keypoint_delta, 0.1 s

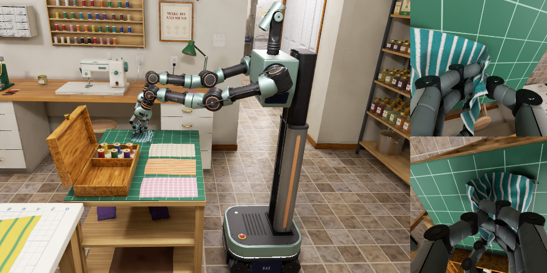R -341 629 1690, -28 94 -19, 96 27 -8, 0, tips 0 3 142, 12 9 145, -12 8 145. L -346 662 1602, -40 91 13, -90 -37 -21, 0, tips 0 4 142, 12 -6 145, -12 -6 145. Base. Camera 1582, 1 40 92, 100 -3 0

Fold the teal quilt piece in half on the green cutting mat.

R508505499510504501510502501t500513492i500488495m500488495 L504502499506504500506503500t500497499i500506497m500506497 B500500500
